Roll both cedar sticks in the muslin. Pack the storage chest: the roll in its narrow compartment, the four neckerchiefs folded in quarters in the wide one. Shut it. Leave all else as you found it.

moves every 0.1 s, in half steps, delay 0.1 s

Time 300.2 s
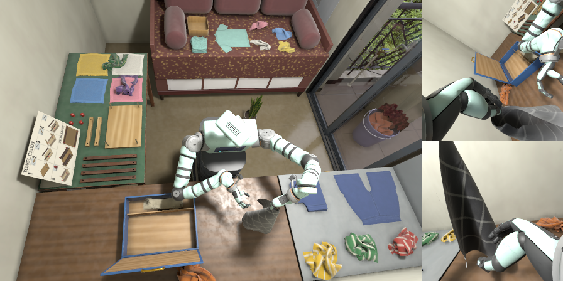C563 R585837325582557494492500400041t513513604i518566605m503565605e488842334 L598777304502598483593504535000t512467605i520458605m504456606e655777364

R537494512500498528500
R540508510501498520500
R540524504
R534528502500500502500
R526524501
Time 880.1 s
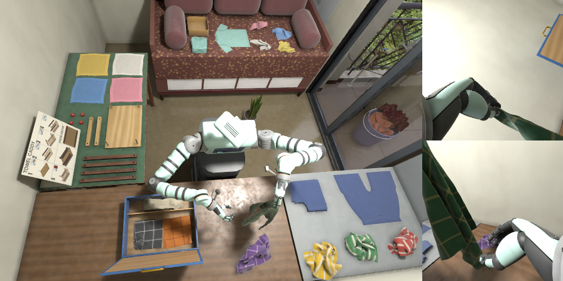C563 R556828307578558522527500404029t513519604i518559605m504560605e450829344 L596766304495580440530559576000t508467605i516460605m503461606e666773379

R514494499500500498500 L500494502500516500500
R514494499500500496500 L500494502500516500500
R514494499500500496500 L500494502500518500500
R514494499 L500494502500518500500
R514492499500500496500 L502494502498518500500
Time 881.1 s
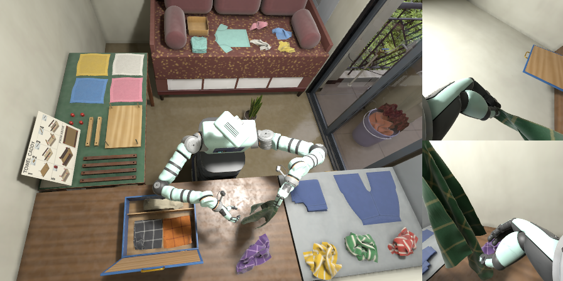C563 R564826305581554523527500404029t513519604i518559605m504560605e456831340 L596764304477579444551559562000t508467605i516460605m503460606e670778380

R506494500500500498500 L498496502500508500500
L498496502500506500500
hold
R500498504 L498496504
hold
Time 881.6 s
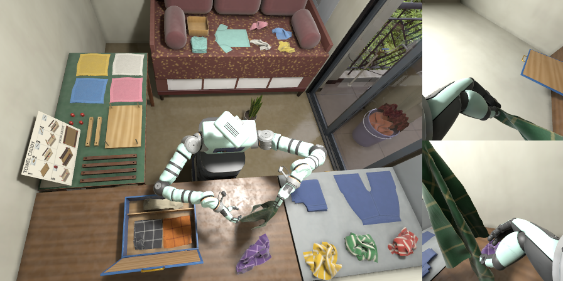C563 R565826305582553523527500404029t513519604i518559605m504560605e458832340 L595764303474580445555559559000t508467605i516460605m503460606e671779379

hold
R500496502
hold
hold
hold
hold
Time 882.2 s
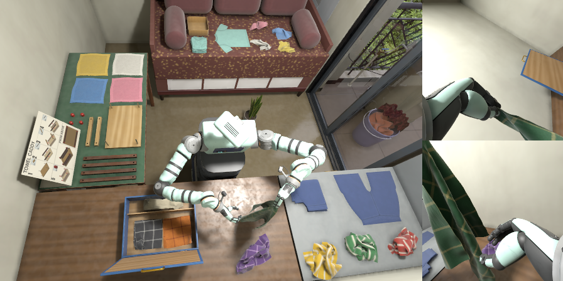C563 R565826305582553523527500404029t513519604i518559605m504560605e458832340 L595764303474580445555559560000t508467605i516460605m503460606e671779379

hold
L498498502
hold
hold
hold
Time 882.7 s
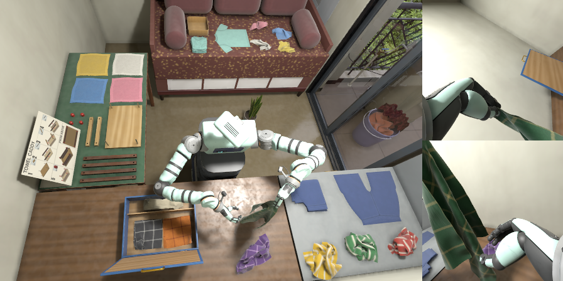C563 R565826305582553523527500404029t513519604i518559605m504560605e458832340 L595764303474580445555559560000t508467605i516460605m503460606e670779379

hold
hold
hold
hold
hold
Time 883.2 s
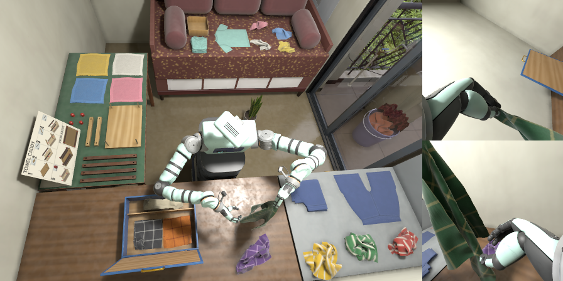C563 R565826305582553523527500404029t513519604i518559605m504560605e458832340 L595764303474580445555559560000t508467605i516460605m503460606e670779379

hold
hold
hold
hold
hold
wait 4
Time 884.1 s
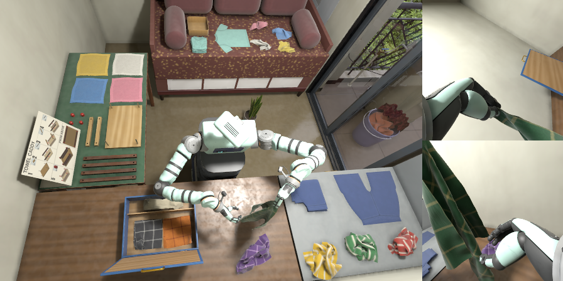C563 R565826305582553523527500404029t513519604i518559605m504560605e458832340 L595764303474580445555559560000t508467605i516460605m503460606e670779379

hold
hold
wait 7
R506500506500502500500
R511504511500506500500
R519508515500510500500
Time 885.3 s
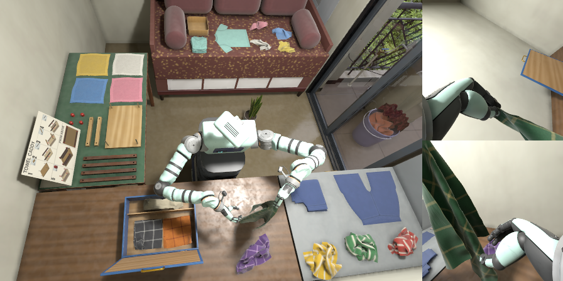C563 R566826305582553522526500403029t513519604i518559605m504560605e458832339 L595764303474580445555559560000t508467605i516460605m503460606e670779379

R525512517500514500500
R527512520500514500500
R527512520500514500500
R527512516500512500500
R527512514500510500500
